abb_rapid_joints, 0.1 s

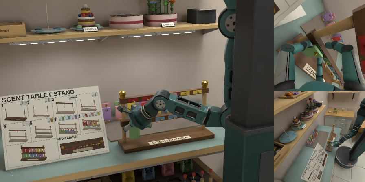R joints -58 -8 116 -10 -62 100, 394 269 121, 87 -1 -49, 24 -86 45, 50, tips 0 -37 153, 24 14 150, -31 18 151. Torso joints 704. Base. Camera -935 697 667, 91 -31 -28, -33 -94 -3
MoveAbsJ [-58.1,-7.7,116.5,-9.6,-61.5,99.9], vmax, fine, tool0;
g_MoveTo 50.4;
Set_thumb [0.0,-37.3,152.7];
Set_index [23.7,13.7,150.0];
Set_middle [-31.1,17.9,150.9];
Set_torso [703.8];
Set_base [0.0,0.0,0.0];

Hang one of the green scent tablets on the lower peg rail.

MoveAbsJ [-61.5,-9.0,120.0,-12.2,-64.0,102.5], vmax, fine, tool0;
g_MoveTo 55.6;
Set_thumb [0.0,-38.4,152.7];
Set_index [26.7,15.7,151.0];
Set_middle [-37.1,20.9,153.0];
